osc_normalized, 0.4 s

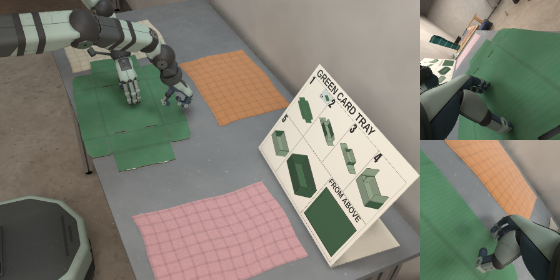R 609 -63 19, -33 -1 -94, 94 3 -33, 25, tips 13 14 91, 13 66 91, 6 36 62, -9 34 56. L 480 53 14, 2 -2 -100, -12 99 -2, 81, tips 13 7 103, 18 -89 104, 4 -90 105, -11 -90 102. Base. Camera 317 -1219 982, 25 69 -68, 95 -32 2

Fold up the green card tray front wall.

[-0.002, -0.002, 0.001, 0.000, 0.000, 0.000, 0.39, 0.000, 0.000, 0.000, 0.000, 0.000, 0.000, 0.000, 0.000, 0.000, 0.000, 0.000, 0.000, 0.000, -0.002, -0.037, -0.035, 0.000, 0.001, -0.73, 0.000, 0.000, 0.000, 0.000, 0.000, 0.000, 0.000, 0.000, 0.000, 0.000, 0.000, 0.000, 0.000, 0.000, 0.000]
